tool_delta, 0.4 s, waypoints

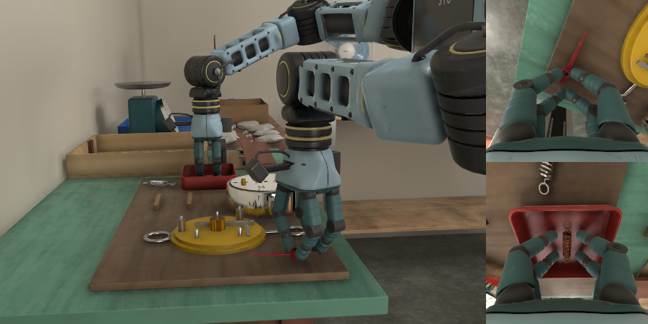R -80 258 1103, 0 100 0, -6 0 100, 25, tips 19 -21 131, 19 21 131, -19 21 131, -19 -21 131. L 81 254 659, 0 100 0, -49 0 87, 8, tips 19 12 130, 19 -13 130, -19 -7 131, -19 4 131. Base. Camera 290, 0 21 98, 100 2 0

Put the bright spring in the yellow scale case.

R528496451500500508501t500500500i500500500m500500500r500500501 L500500500500500500492t500492497i499511496m500512494r500487493 B500500500
